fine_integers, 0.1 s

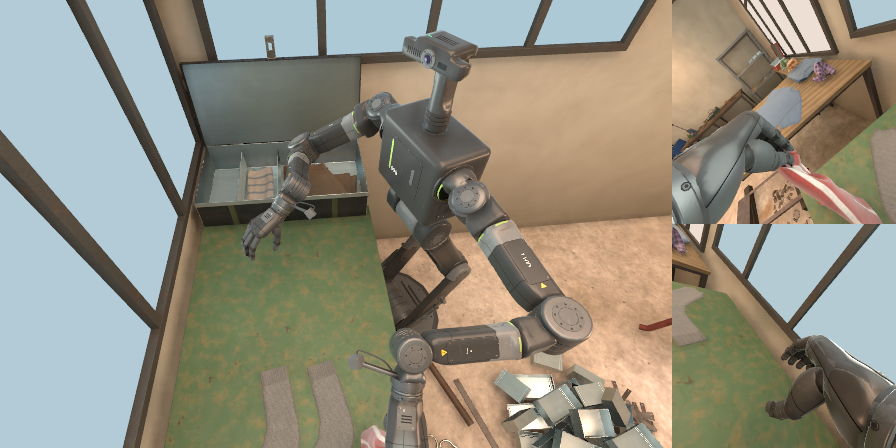R 515 -35 1033, 28 16 -95, 92 24 31, 68, tips 15 5 124, 21 88 125, 4 88 125, -13 89 122, -27 88 109. L 437 591 1092, 13 21 -97, -49 -84 -25, 0, tips 15 -40 126, 22 -54 127, 4 -53 128, -12 -47 122, -27 -49 109. Base. Camera 581 640 1933, -27 -58 -77, -91 42 0
51503,-3467,103286,18055,23685,4494,6795,1482,525,12425,2113,8811,12529,433,8828,12547,-1287,8850,12184,-2662,8790,10908,43699,59124,109234,-27992,7576,-1070,0,1528,-3986,12608,2159,-5416,12671,427,-5263,12795,-1216,-4657,12178,-2743,-4899,10914,0,0,0

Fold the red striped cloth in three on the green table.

51504,-3467,103299,18055,23684,4497,6801,1493,581,12424,2110,8830,12528,436,8847,12549,-1284,8869,12184,-2698,8772,10901,43224,57761,113094,-27142,9152,-1518,59,2097,-8486,10148,1839,-2625,11256,571,-3578,11850,-1215,-4649,12177,-2746,-4893,10914,9,-20,-1
